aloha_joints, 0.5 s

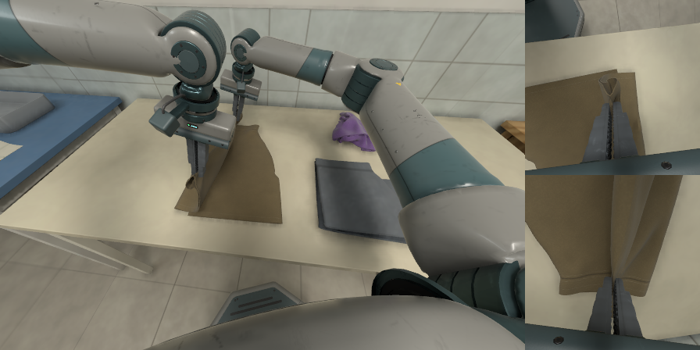R joints 93 19 -85 74 85 -79 76, 772 -47 912, 25 19 -95, 32 91 26, 4. L joints 113 19 -92 122 110 -99 83, 441 77 982, 8 25 -96, 32 91 27, 4. Torso joints 583. Base. Head -12 50. Camera 132 -16 1304, 63 -13 -77, -21 -98 0
[1.974, 0.328, -1.601, 2.136, 1.913, -1.722, 1.445, 0.03, 1.623, 0.337, -1.484, 1.294, 1.487, -1.381, 1.326, 0.03, 0.583, 0.000, 0.000, 0.000, -0.211, 0.871]

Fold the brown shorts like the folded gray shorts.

[1.977, 0.138, -1.667, 2.082, 1.917, -1.731, 1.595, 0.00, 1.566, 0.432, -1.439, 1.389, 1.486, -1.278, 1.296, 0.01, 0.584, 0.000, 0.000, 0.000, -0.211, 0.871]
